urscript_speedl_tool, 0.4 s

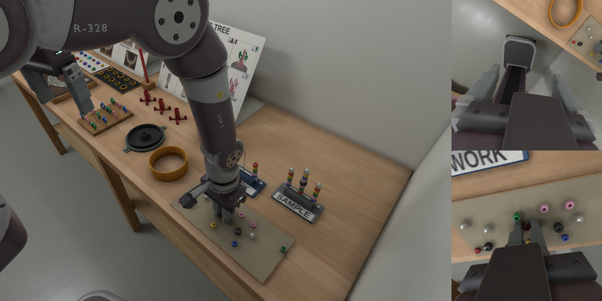R -10 573 362, 0 100 0, 75 0 -66, 16. L -321 299 448, 0 100 0, 93 0 -37, 94. Base. Camera 592, -1 70 71, 100 1 0

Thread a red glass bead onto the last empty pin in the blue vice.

speedl(in_tool([0.000, -0.001, -0.020, 0.00, 0.01, 0.00]), a=5) # right
rq_move(228) # right
speedl(in_tool([0.000, 0.000, 0.000, 0.00, 0.00, 0.00]), a=5) # left
rq_move(0) # left
set_base([0.000, 0.000, 0.000])
